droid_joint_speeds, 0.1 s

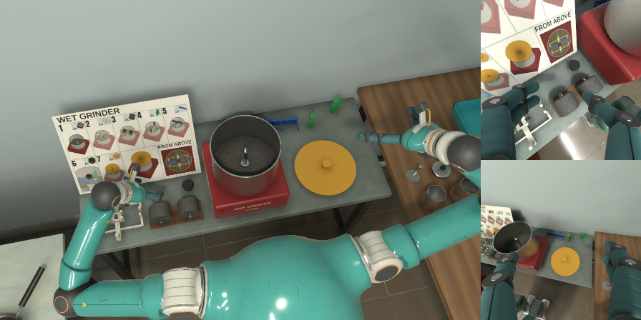R joints 8 105 97 120 -65 103 -48, 332 -315 498, 73 21 -65, 26 -97 -2, 126, tips 0 -75 146, 12 74 147, -12 74 147. L joints 28 69 30 132 -92 95 -82, 426 315 175, 39 -34 -86, -58 -81 6, 65, tips 0 42 146, 12 -41 147, -12 -41 147. Torso joints 356. Base. Camera -155 161 1402, 45 -10 -89, -19 -98 1

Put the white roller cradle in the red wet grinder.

[0.00, 0.00, 0.00, 0.00, 0.00, 0.00, 0.00, 0.00, 0.000, 0.000, 0.000, 0.000, 0.000, 0.000, 0.000, 0.000, 0.000, -0.13, 0.19, -0.04, -0.15, -0.13, 0.20, 0.44, 0.47, 0.000, 0.000, 0.000, 0.000, 0.000, 0.000, 0.000, 0.000, 0.000, 0.000, 0.000, 0.000, 0.00]
